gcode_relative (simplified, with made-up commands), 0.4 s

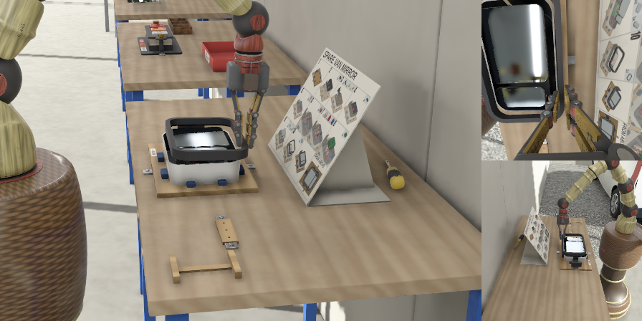R 588 -75 103, -4 2 -100, 92 -38 -4, 10. Base. Camera -339 -1538 658, 50 80 -33, 85 -53 1

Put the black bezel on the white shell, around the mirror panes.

G91 G1 X-2.8 Y1.9 Z-6.3 A0.3 B0.0 C0.0 S0.0
